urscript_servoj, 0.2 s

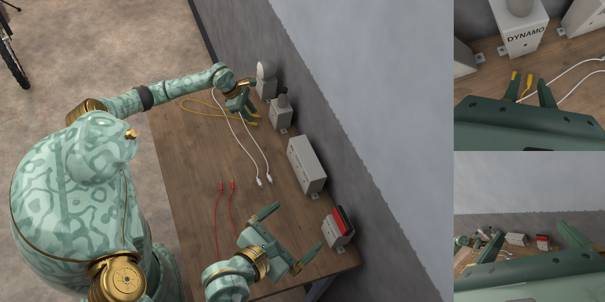R joints 65 70 -11 135 -130 80 14, 480 -259 433, 88 41 -25, 41 -91 -4, 110. L joints 44 42 -20 88 -146 89 -47, 613 332 53, 48 -32 -82, -57 -82 -1, 34. Torso joints 275. Base. Camera 241 -530 1226, 17 52 -84, 95 -30 0
servoj([1.1397, 1.2140, -0.1889, 2.3644, -2.2662, 1.3899, 0.2511]) # right
rq_move(0) # right
servoj([0.7610, 0.7388, -0.3423, 1.5411, -2.5435, 1.5583, -0.8156]) # left
rq_move(175) # left
set_torso([0.275])
set_base([0.000, 0.000, 0.0000])

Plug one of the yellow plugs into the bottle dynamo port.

servoj([0.7573, 0.7307, -0.3456, 1.5351, -2.5471, 1.5478, -0.8138]) # left
